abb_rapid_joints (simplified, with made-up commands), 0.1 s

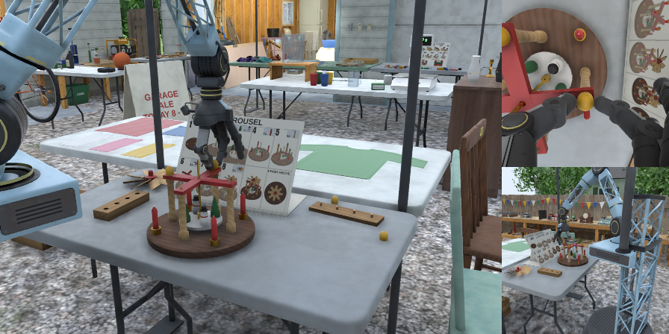R joints 25 32 35 116 -28 40 13, 634 37 190, 0 0 -100, 96 27 0, 22, tips 0 -24 175, 30 95 176, 0 21 177, -30 95 176. Torso joints 488. Base. Camera -179 -978 578, 65 69 -30, 72 -69 -1
MoveAbsJ [25.0,31.8,35.5,116.4,-28.3,40.2,13.1], v10, fine, tool0;
g_MoveTo 21.5;
Set_thumb [0.0,-23.6,175.4];
Set_index [30.3,94.8,176.2];
Set_middle [0.0,21.2,177.4];
Set_ring [-30.3,95.0,176.1];
Set_torso [487.9];
Set_base [0.0,0.0,0.0];

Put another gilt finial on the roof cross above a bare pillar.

g_MoveTo 32.9;
Set_thumb [0.0,-31.2,175.4];
Set_index [30.3,103.3,171.7];
Set_middle [0.0,28.2,177.4];
Set_ring [-30.3,103.5,171.6];
Set_base [0.1,0.0,0.0];
